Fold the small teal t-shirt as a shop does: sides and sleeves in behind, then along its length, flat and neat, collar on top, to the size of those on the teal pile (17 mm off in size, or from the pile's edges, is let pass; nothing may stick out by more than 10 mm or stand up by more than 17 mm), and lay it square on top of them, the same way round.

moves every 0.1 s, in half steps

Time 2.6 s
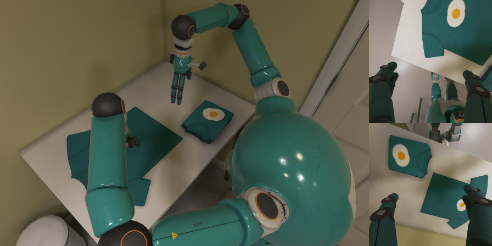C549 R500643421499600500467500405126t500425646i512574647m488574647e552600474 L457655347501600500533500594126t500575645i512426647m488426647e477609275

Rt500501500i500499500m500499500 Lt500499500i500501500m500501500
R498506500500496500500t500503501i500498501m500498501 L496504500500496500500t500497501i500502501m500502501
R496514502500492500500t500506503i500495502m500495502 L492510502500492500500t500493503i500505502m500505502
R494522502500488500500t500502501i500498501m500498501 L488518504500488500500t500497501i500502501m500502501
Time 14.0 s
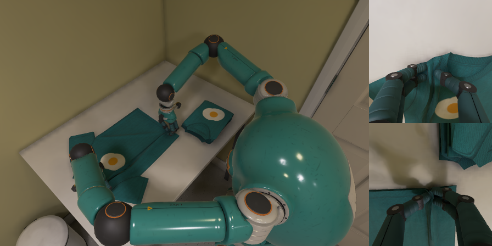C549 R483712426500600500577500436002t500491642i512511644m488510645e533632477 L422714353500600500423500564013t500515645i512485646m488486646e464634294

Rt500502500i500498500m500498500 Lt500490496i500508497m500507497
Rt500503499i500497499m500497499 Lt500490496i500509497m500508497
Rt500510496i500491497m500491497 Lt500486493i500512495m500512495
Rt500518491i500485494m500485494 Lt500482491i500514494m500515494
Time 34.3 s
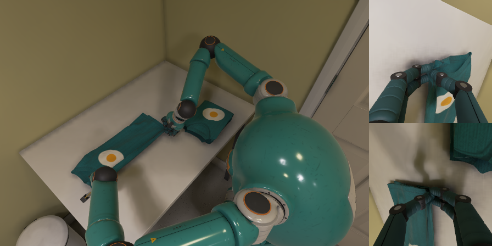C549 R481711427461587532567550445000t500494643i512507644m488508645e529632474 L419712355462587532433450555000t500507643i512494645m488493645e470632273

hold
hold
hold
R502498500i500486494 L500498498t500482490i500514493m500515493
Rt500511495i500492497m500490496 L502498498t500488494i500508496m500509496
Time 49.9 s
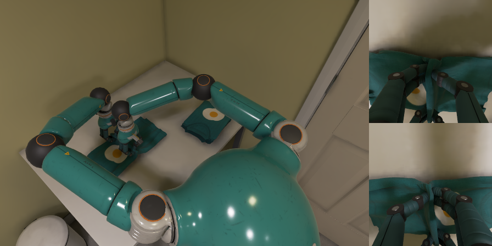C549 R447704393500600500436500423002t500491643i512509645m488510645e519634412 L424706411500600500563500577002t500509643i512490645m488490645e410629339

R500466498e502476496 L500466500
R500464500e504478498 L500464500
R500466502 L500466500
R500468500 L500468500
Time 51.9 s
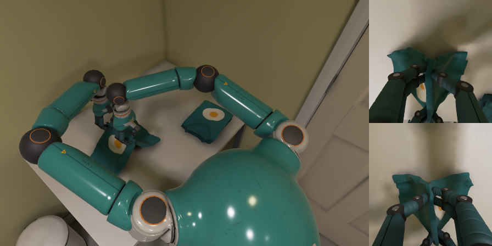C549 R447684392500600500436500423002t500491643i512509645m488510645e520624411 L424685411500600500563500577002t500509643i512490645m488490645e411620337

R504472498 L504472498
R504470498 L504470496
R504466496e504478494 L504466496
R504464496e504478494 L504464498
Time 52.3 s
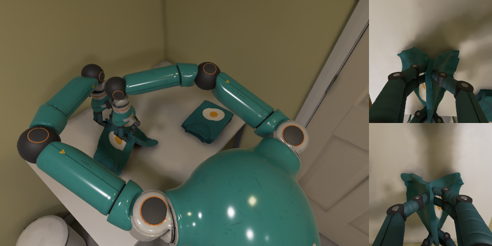C549 R448677392500600500436500423002t500491643i512509645m488510645e521620410 L425679410500600500563500577002t500509643i512490645m488490645e412618336

R504464498e504480494 L504462498
R504462498e502478492 L504462496
R504462496 L504462496
R504462496 L504464496
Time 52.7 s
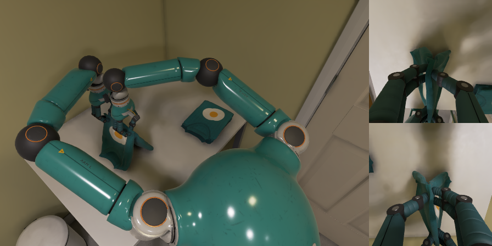C549 R449669391500600500436500423002t500491643i512509645m488510645e522615408 L426670410500600500563500577002t500509643i512490645m488490645e413614335

R504462496 L506464496
R504462496 L504462496
R504464498 L504462498
R504464498 L504464498
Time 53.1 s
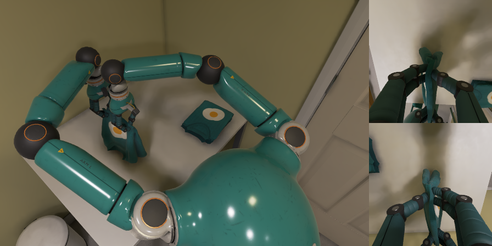C549 R450661390500600500436500423002t500491643i512509645m488510645e522612407 L427662409500600500563500577002t500509643i512490645m488490645e414612335

R504466496 L504468496
R504468496 L504468496
R502472498 L504470498
R502474498 L502474498
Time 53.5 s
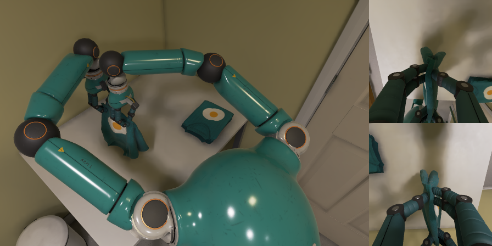C549 R450654390500600500436500423002t500491643i512509645m488510645e523609405 L428655408500600500563500577002t500509643i512490645m488490645e415609335

R502476498 L502478498e508484498
R502480498 L502480498
R502488498 L502488498
hold
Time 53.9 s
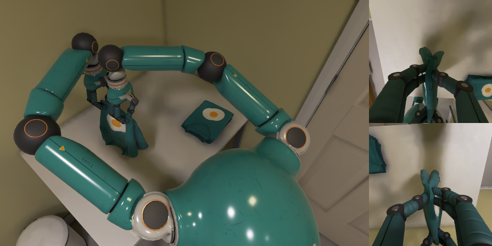C549 R451649389500600500436500423002t500491643i512509645m488510645e523607404 L428651408500600500563500577002t500509643i512490645m488490645e417607335

hold
hold
hold
hold
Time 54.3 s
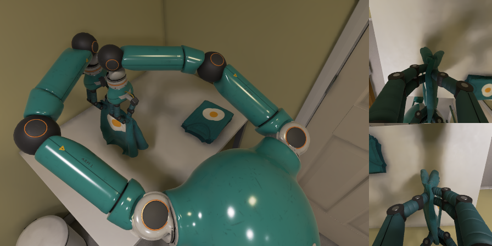C549 R451649389500600500436500423002t500491643i512509645m488510645e523607404 L428651408500600500563500577002t500509643i512490645m488490645e417607335

hold
hold
hold
B500500496
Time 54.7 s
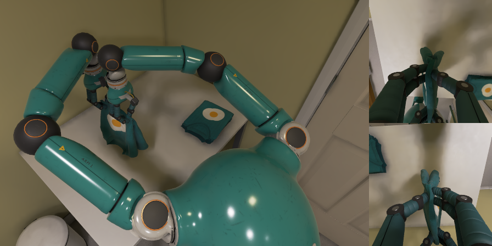C549 R451650389500600500436500423002t500491643i512509645m488510645e523607404 L428651408500600500563500577002t500509643i512490645m488490645e417607335

B499500487
B499500473
B498500458
B497500446
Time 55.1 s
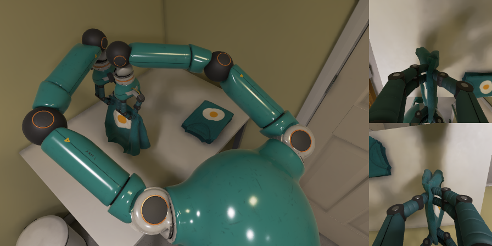C549 R457650395500600500431500428002t500491643i512509645m488510645e530607405 L436651416500600500569500572002t500509643i512490645m488490645e419607344

B496500438
B496500432
Lm500515493 B496501430
B496501430
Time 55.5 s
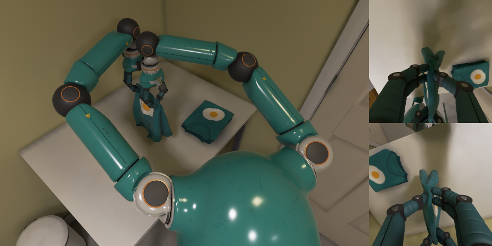C549 R477649409500600500418500443002t500491643i512509645m488510645e550607404 L460651434500600500582500557001t500508643i512490645m488490645e429607367

B497500435
B497500444
B498500455
B498500469
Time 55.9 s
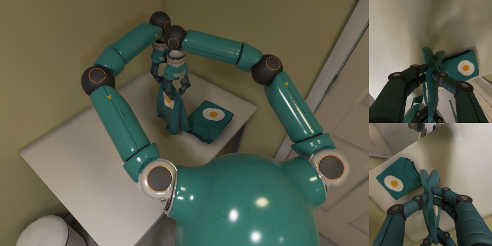C549 R494650418500600500410500457002t500491643i512509645m488510645e566607400 L481651444500600500590500543001t500508643i512490645m488490645e441607385

B499500483
hold
hold
hold
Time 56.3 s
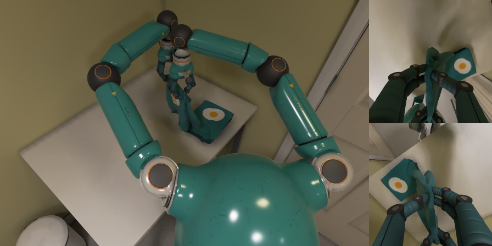C549 R498650419500600500408500461002t500491643i512509645m488510645e569607399 L487651446500600500592500539001t500508643i512490645m488490645e443607387

hold
hold
hold
hold
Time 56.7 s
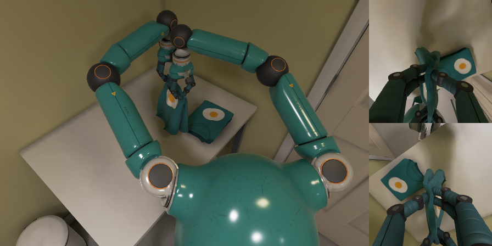C549 R498650419500600500408500461002t500491643i512509645m488510645e569607399 L487651446500600500592500539001t500508643i512490645m488490645e443607387

hold
hold
hold
hold
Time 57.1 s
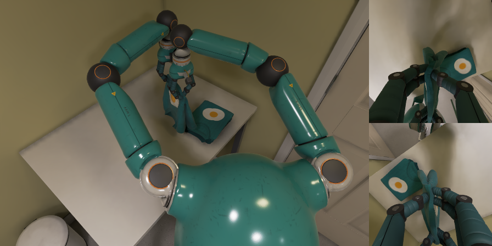C549 R498650419500600500408500461002t500491643i512509645m488510645e569607399 L487651446500600500592500539001t500508643i512490645m488490645e443607387

hold
hold
hold
hold
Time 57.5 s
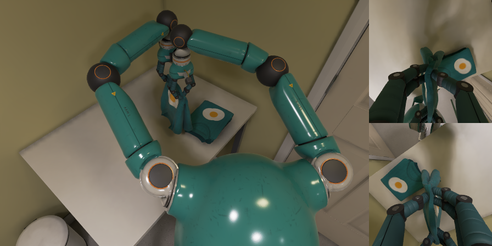C549 R498650419500600500408500461002t500491643i512509645m488510645e569607399 L487651446500600500592500539001t500508643i512490645m488490645e443607387

hold
hold
hold
hold
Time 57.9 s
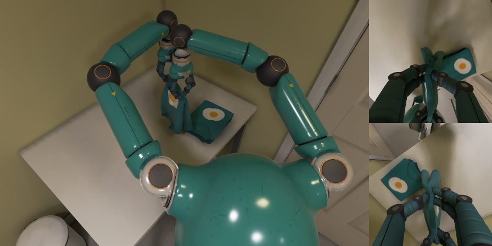C549 R498650419500600500408500461002t500491643i512509645m488510645e569607399 L487651446500600500592500539001t500508643i512490645m488490645e443607387

hold
hold
hold
hold
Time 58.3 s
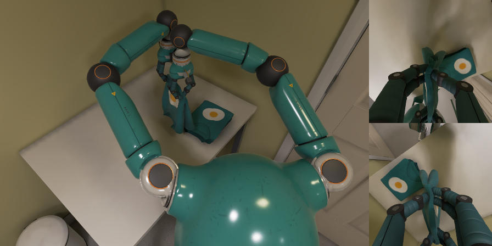C549 R498650419500600500408500461002t500491643i512509645m488510645e569607399 L487651446500600500592500539001t500508643i512490645m488490645e443607387

hold
hold
hold
hold
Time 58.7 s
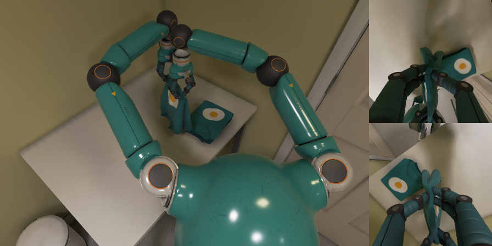C549 R498650419500600500408500461002t500491643i512509645m488510645e569607399 L487651446500600500592500539001t500508643i512490645m488490645e443607387

hold
hold
hold
hold
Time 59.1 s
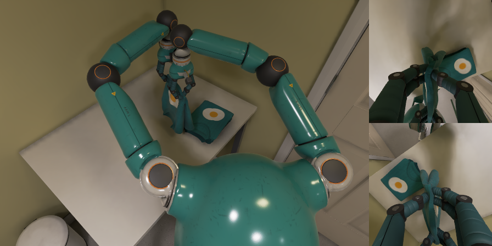C549 R498650419500600500408500461002t500491643i512509645m488510645e569607399 L487651446500600500592500539001t500508643i512490645m488490645e443607387

hold
hold
hold
hold
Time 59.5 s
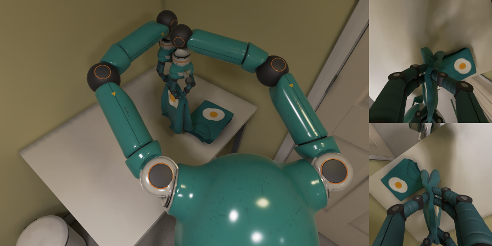C549 R498650419500600500408500461002t500491643i512509645m488510645e569607399 L487651446500600500592500539001t500508643i512490645m488490645e443607387

R496500496 L494500496 B501500498
R490500490500498500500 L488500490500498500500 B502500494
R484500486500496500500 L480500484500496500500 B504500490
R480500482500494500500 L474500478500494500500 B506500487
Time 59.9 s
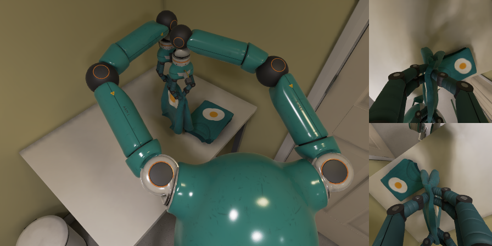C549 R498650419500600500408500462002t500491643i512509645m488510645e569608398 L487651446500600500592500539001t500508643i512490645m488490645e441607388

R476500476500492500500 L470500474500492500500 B507500484
R472500472500492500500 L466500470500492500500 B507500482
R470498470500492500500 L464500466500492500500 B508499480
R468498470500492500500 L462500466500492500500 B508499479
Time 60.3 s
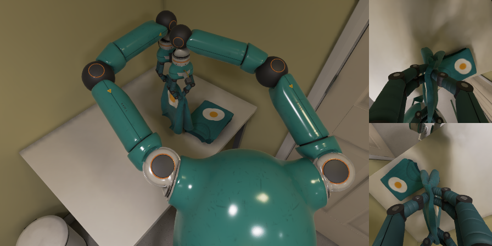C549 R498649419500600500408500461002t500491643i512509645m488510645e568608398 L486651446500600500592500539001t500508643i512490645m488490645e438608391

R470500472500492500500 L462500468498492500500 B508500479
R472500472500494500500 L464500470498492500500 B508500481
R472500474500494500500 L466500472500494500500 B507500483
R478500478500494502500 L472500476500494500500 B506500485
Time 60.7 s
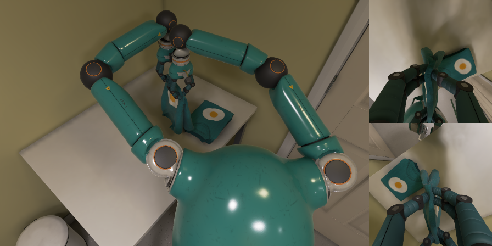C549 R498650419500600500408500461002t500491643i512509645m488510645e568608397 L487651446500600500592500539001t500508643i512490645m488490645e435609394

R484500482500496500500 L480500480 B505500488
R490500488500496500500 L488500486500498500500 B503500492
R494500494 L492500494500498500500 B501500496
hold
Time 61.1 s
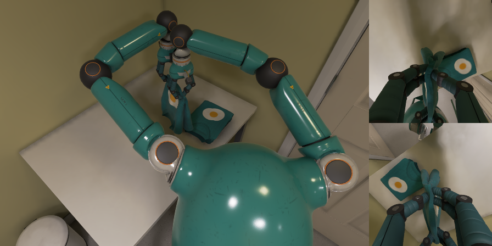C549 R498650419500600500408500461002t500491643i512509645m488510645e568608397 L487651446500600500592500539001t500508643i512490645m488490645e434610396

hold
hold
hold
L500500500
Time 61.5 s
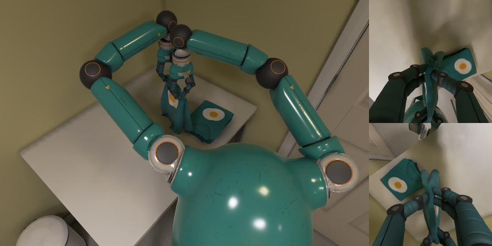C549 R498650419500600500408500461002t500491643i512509645m488510645e568608396 L487651446500600500592500539001t500508643i512490645m488490645e434610396

hold
hold
hold
hold
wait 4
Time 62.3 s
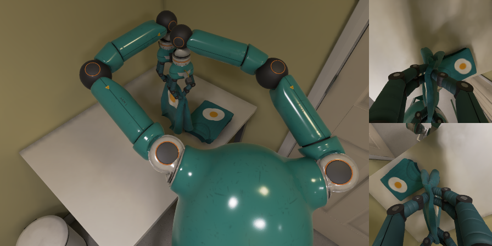C549 R498650419500600500408500461002t500491643i512509645m488510645e568608396 L487651446500600500592500539001t500508643i512490645m488490645e434610396

hold
hold
R502500498 L502500498
R504500498500498500500 L502500496500498500500
R508498496500496500500 L504500494500494500500
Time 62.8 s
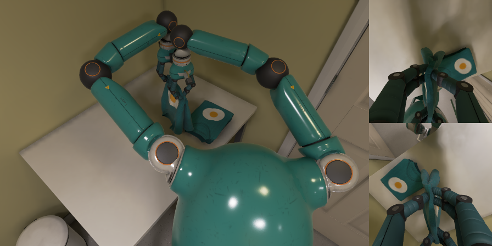C549 R499650419500600500408500460002t500491643i512509645m488510645e569608397 L487651446500600500592500539001t500508643i512490645m488490645e434610396

R514498494500494500500 L506498492500492500500
R518498492500490500500 L510498488500492500500
R520498492500488500500 L510498486500490500500
R524498490500488500500 L512498484500488500500
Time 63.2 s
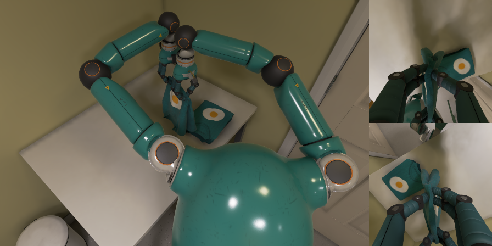C549 R502649417500600500411500454002t500491643i512509645m488510645e573607399 L489651444500600500589500546001t500508643i512490645m488490645e434610395

R526498488500486498500 L512498480500486500500
R528498488500486498500 L514498480500484500500
R528498488500486500500 L514498480500484500500
R530498486498484500500 L516498478500484500500
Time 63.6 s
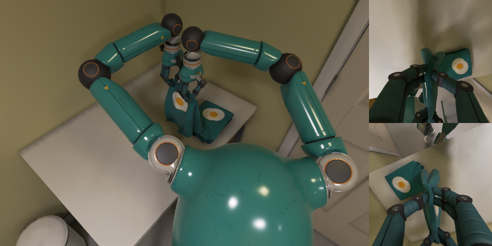C549 R508649415500600501416500445002t500491643i512509645m488510645e580607401 L492650439500600500583500555001t500508643i512490645m488490645e434609395

R530498486498482500500 L518500476500484498500
R530500486500482500500e534494506 L516500476500484498500
R530500488500484500500 L516500476500482500500
R530500488500484500500 L516500478500482500500
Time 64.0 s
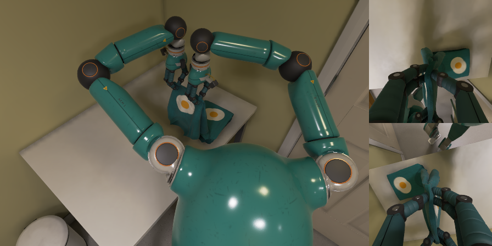C549 R515649412500600500424500435002t500491643i512509645m488510645e588606403 L495650434500600500575500566001t500508643i512490645m488490645e434608394

R528502488498484500500 L516502478500484500500
R528502490500484498500 L516504478498486500500t500481490
R526502490500486498500 L514502480498486500500
R522502490500488500500 L514502482500486500500
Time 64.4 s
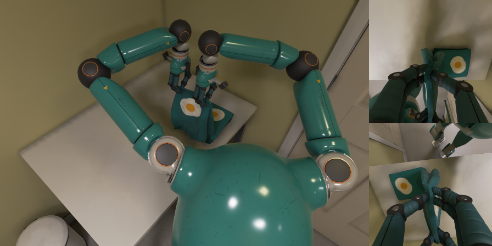C549 R521649409500600500433500426002t500491643i512509645m488510645e594607404 L499651429500600500567500574000t500508643i512490645m488490645e434607394

R520502492500488500500 L512502484500488500500m500515493
R516502494500490500500 L510502486500492500500e502488494
R512502494498492500500 L508502488500492500500e500490494
R510502496500494500500 L506500492
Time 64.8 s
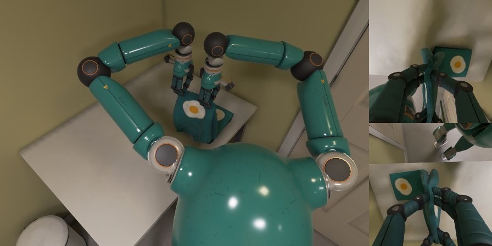C549 R524649408500600500439500421002t500491643i512509645m488510645e598607405 L501651426500600500561500579000t500508643i512490645m488490645e435605393

R506502498 L504500496500498500500
L502500498500498500500
hold
hold
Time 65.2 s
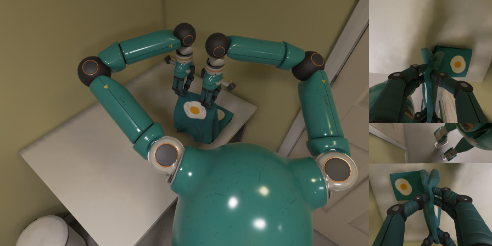C549 R525650407500600500439500420001t500491643i512509645m488510645e599608405 L502651425500600500560500580000t500508643i512490645m488490645e435605393

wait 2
R502498500
R498500498 L496500498
R492500488500498500500 L490502490
R484502480 L484502482
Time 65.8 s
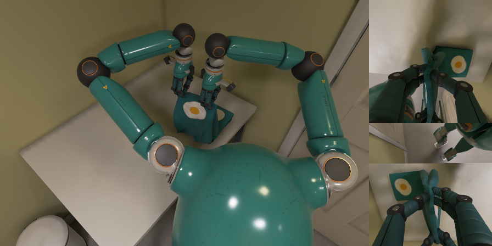C549 R524650406500600500440500420001t500491643i512509645m488510645e598608405 L501651424500600500560500580000t500508643i512490645m488490645e434606392

R482502478 L482502478
R484504482 L484504480
R488506484 L486506484
R488508484e490494496 L488508486
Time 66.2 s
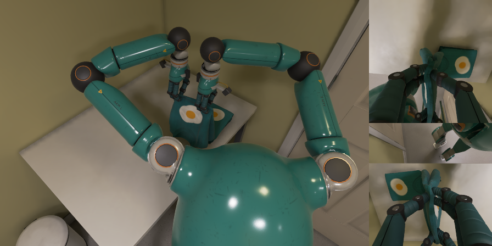C549 R521651402500600500440500420001t500491643i512509645m488510645e595607405 L497652420500600500560500580000t500508643i512490645m488490645e430607389

R488510484 L488512486
R490514486 L490516486
R492520490 L492518490
R496520494 L494518494
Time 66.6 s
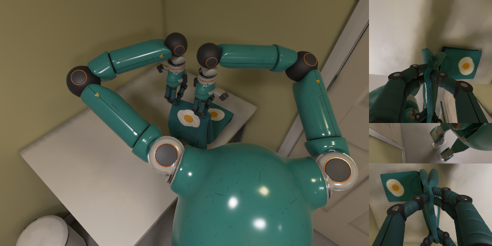C549 R518654399500600500440500420001t500491643i512509645m488510645e593607405 L495655417500600500560500580000t500508643i512490645m488490645e427609387

R502518502 L500518502
R508516510 L508518510
R512516516 L512516514
R514514518 L514514518
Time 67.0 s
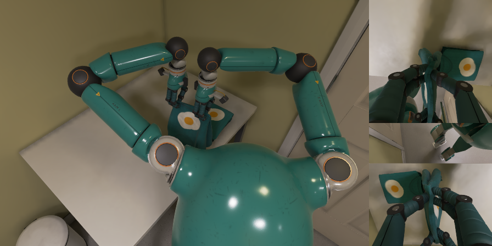C549 R520658401500600500440500420001t500491643i512509645m488510645e594610406 L496659418500600500560500580000t500508643i512490645m488490645e428610388

R516512518 L516512522
R518512522498500500500 L518510522
R520510524498500502500 L520510524498500502500
R522510526498500502500 L522510526
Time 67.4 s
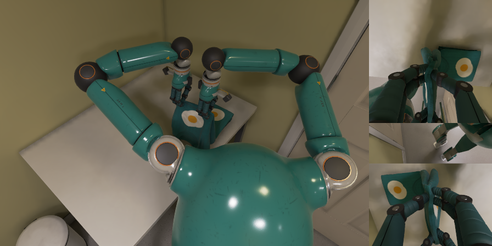C549 R523660406499600499440499420001t500491643i512509645m488510645e599613408 L500662423499600499560501580000t500508643i512490645m488490645e432609393

R522512528496500502500 L522512528498500502500
R522514528496500502500e528514506 L522514530496500502500
R522518530496500502500e528512504 L522518530496500502500e530494526
R524522530498500502500m500485493 L522522530498500502500
